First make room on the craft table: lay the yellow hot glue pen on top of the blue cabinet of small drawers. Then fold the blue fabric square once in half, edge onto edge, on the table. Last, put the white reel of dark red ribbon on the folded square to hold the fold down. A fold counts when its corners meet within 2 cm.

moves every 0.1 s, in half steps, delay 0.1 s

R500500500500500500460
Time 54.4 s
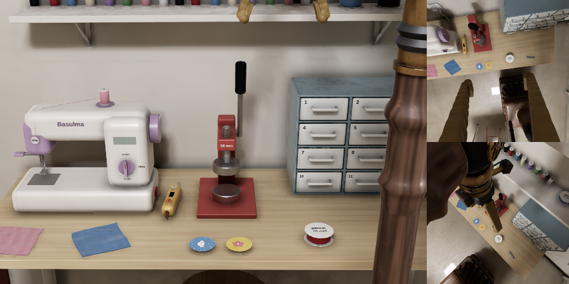C523 R535560549500600500600500498140

R489514502503500500460
R474536507510502499460
R458560511516502499500
R448576515521502500460
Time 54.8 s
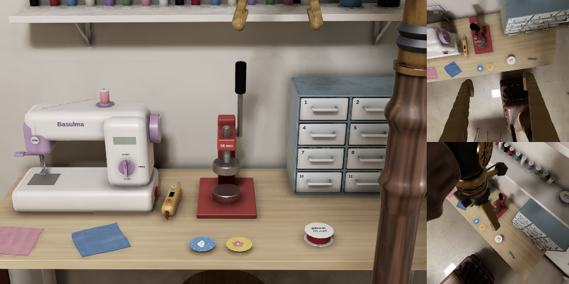C523 R530567551501600506600499497130

R441586516523502498460
R438588516524502500460
R438588516525502501460
R440586517525502501460
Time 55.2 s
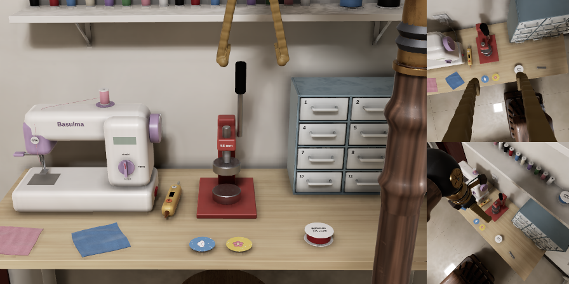C523 R517587554503597523600498495095

R440588517524502500460
R438588516524502500461
R438588516524502500500
R438588516524502500500
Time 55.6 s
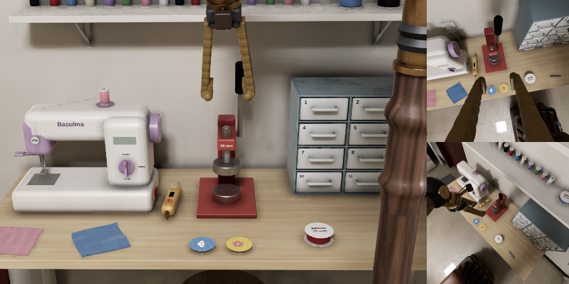C523 R504606558505592539600497493059

R440588517523502501500
R440590517523502501500
R440588517524502500500
R438588516524502500500
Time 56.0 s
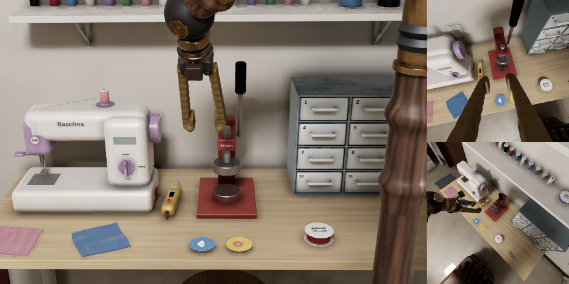C523 R490625561507584554600497490047

R438588516524502500500
R438588516523500501500
R440588517523500501500
R441588519523502501500
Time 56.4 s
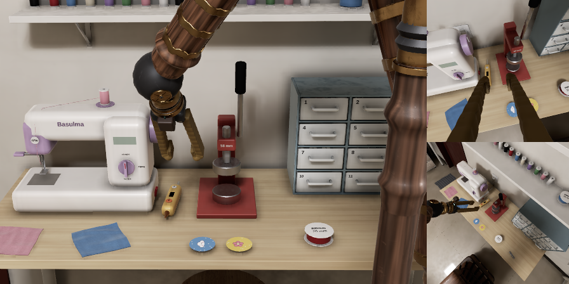C523 R477645565509573567599498489047

R448590526521502500500
R456592532518500499500
R470592538514500501500
R481590544510500502500
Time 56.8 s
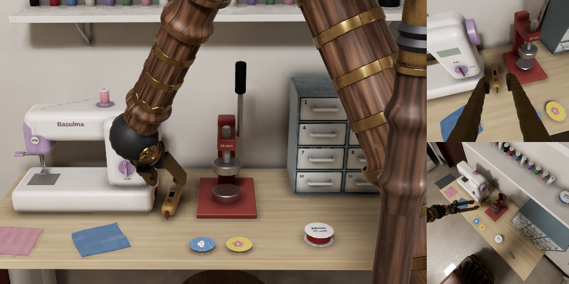C523 R467665571510564576599499487047

R492576545506500500500
R498558537
R502534523
hold
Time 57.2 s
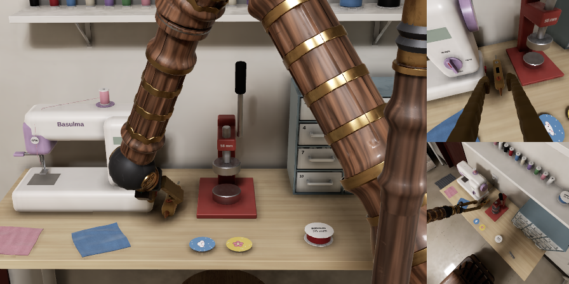C523 R466679579511562578599499487047

R501500501
hold
hold
R502508509
R506522524
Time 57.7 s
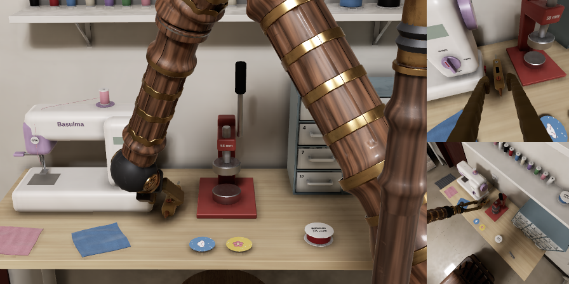C523 R466679579510562578599500487047

R508532536500498500500
R507536540
R509544543500498500500
R512556546
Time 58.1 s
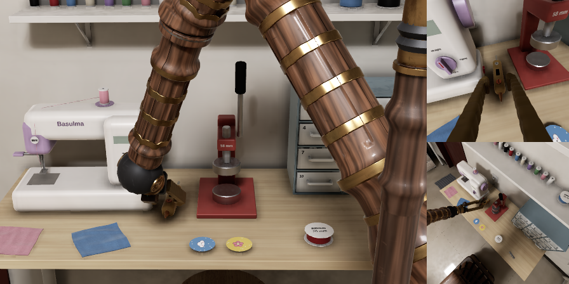C523 R467682586506560579599503489047

R512558537
R499492499500500500500
hold
R500494497
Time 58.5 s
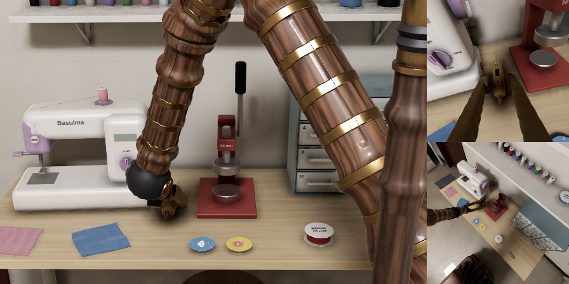C523 R468685588503560580599506492047

hold
R501498499
R501498499500500500495
R501502499500502497500
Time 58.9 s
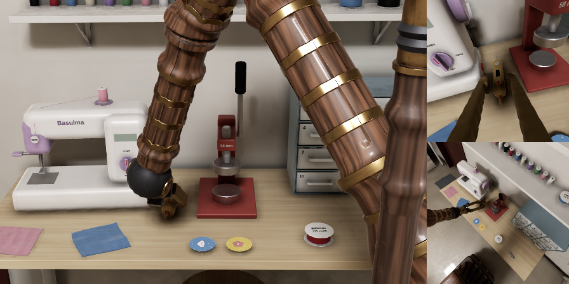C523 R468685588504561579599505491047

R503506497499502496500
R502508496497502494500
R502508496497502494500
R503510500499502496500
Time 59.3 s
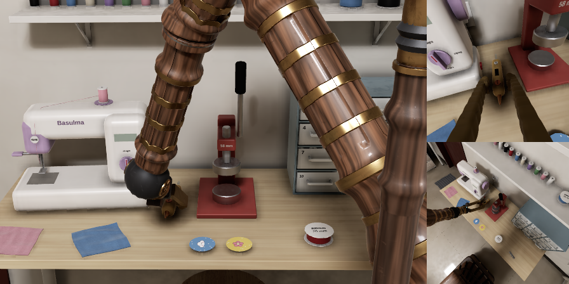C523 R468687587507561579599502490042

R503510506500502497500
R501510510
R501510510
R501506507
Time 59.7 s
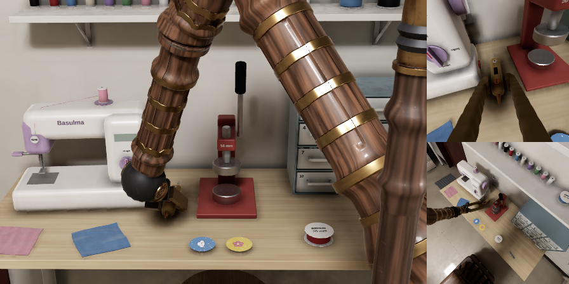C523 R469689589509561579599500489042

hold
hold
R500500500499500499483
hold
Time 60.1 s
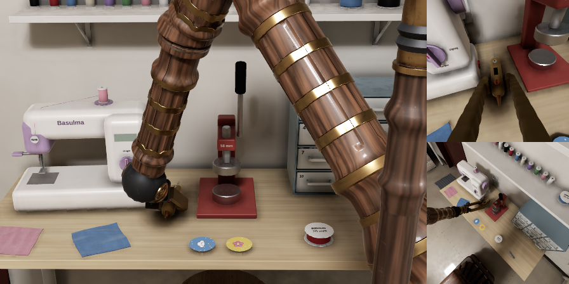C523 R469690589509561578599500489042

R500500500500500500500
hold
hold
hold
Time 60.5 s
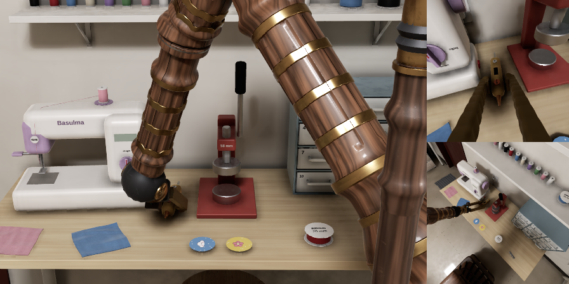C523 R469690589509561578599500489034

hold
hold
hold
R500498500500500500490
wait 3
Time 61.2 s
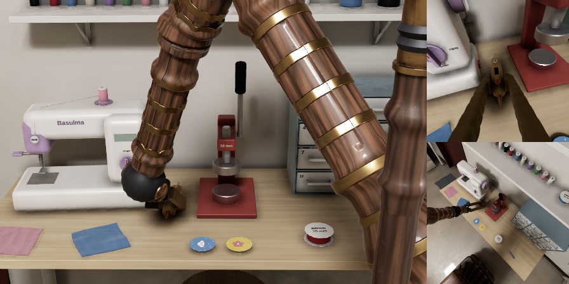C523 R469690589509562578599500489033

hold
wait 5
R498484486
R497470473
R496456460
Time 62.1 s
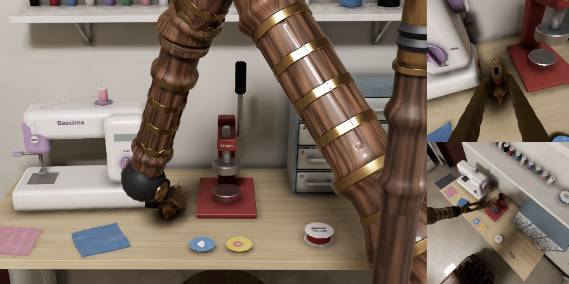C523 R469688587509561578599500489033

R495450453
R494454454
R496464463
R498478480
